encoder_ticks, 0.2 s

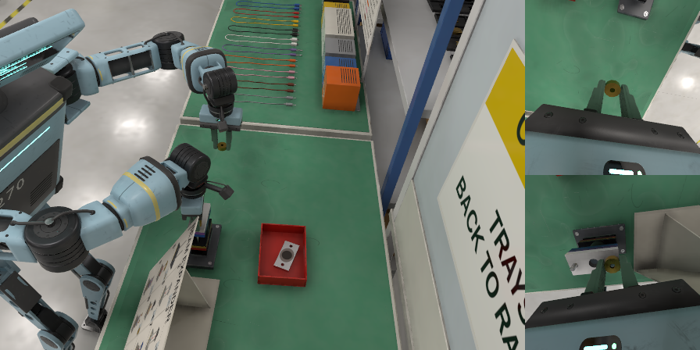R joints 111 -8 -89 61 -91 91 48, 515 98 155, 0 -1 -100, 35 -94 1, 25. L joints 109 61 -77 103 -89 100 145, 482 347 206, 0 -1 -100, -97 -23 0, 27. Torso joints 446. Base. Camera 878 -524 1041, -21 68 -71, 94 33 4
3316,1958,1037,2744,1009,3085,2598,25,3285,2742,1174,3224,1037,3188,3702,27,446,0,0,2048

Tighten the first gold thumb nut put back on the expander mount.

3314,1963,1040,2750,1005,3083,2856,20,3285,2741,1174,3223,1037,3188,3702,20,446,0,0,2048
